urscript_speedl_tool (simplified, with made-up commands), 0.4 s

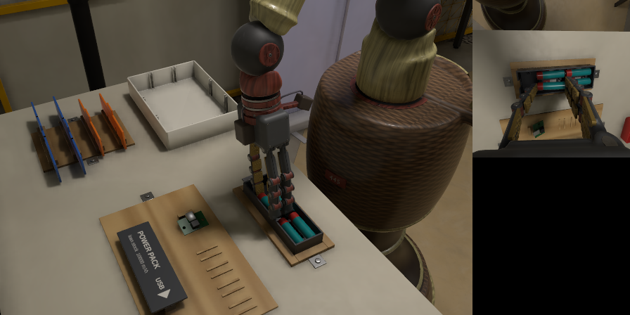R 56 605 623, 9 98 -16, 47 -18 -86, 64. Camera 650, 0 64 77, 100 1 0

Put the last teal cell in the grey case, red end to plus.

speedl(in_tool([0.000, -0.001, 0.001, 0.00, 0.00, 0.00]), a=5)
rq_move(110)
